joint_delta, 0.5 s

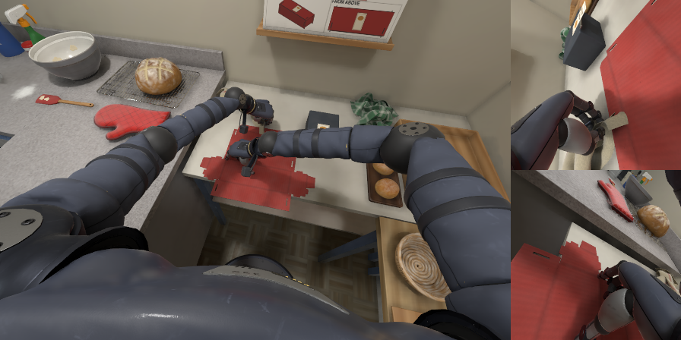R joints 76 1 -116 75 67 -22 18, 479 166 15, 4 6 -100, 30 95 7, 70, tips 15 -12 123, 16 102 125, 6 43 75, -10 40 66, -22 39 60. L joints 55 18 -60 48 -104 40 114, 715 123 18, 38 12 -92, -33 95 -2, 0, tips 19 -43 122, 24 -58 125, 5 -50 122, -10 -43 56, -22 -42 51. Torso joints 780. Base. Camera 113 14 636, 50 12 -86, 23 -97 0

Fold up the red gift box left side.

R487501500489493518499481t506512504i500503499m500500500r500500500l500500500 L508470488454437426545501t500475487i496520492m500511495r500500500l500500500 B500500500
